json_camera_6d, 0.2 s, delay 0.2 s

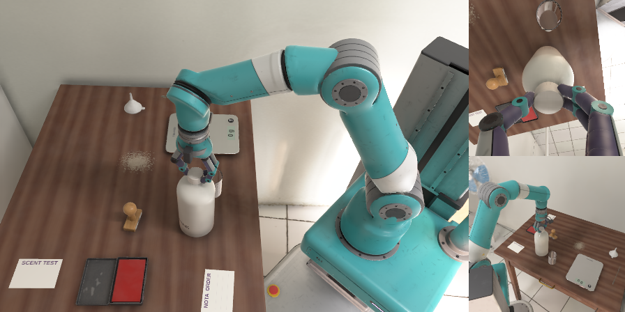R -86 38 842, -6 65 76, 96 24 -13, 25, tips 0 -20 121, 10 19 121, -10 22 122. Camera 873, 6 -65 -76
{"arm": {"position": [-0.086, 0.038, 0.842], "rotation": [0.262, -0.723, 0.639, 0.963, 0.236, -0.128], "gripper": 0.025, "thumb": [0.000, -0.020, 0.121], "index": [0.010, 0.019, 0.121], "middle": [-0.010, 0.022, 0.122]}}

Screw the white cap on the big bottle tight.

{"arm": {"position": [-0.087, 0.042, 0.848], "rotation": [0.291, -0.715, 0.636, 0.955, 0.257, -0.149], "gripper": 0.011, "thumb": [0.000, 0.006, 0.109], "index": [0.010, 0.000, 0.115], "middle": [-0.010, 0.000, 0.115]}}
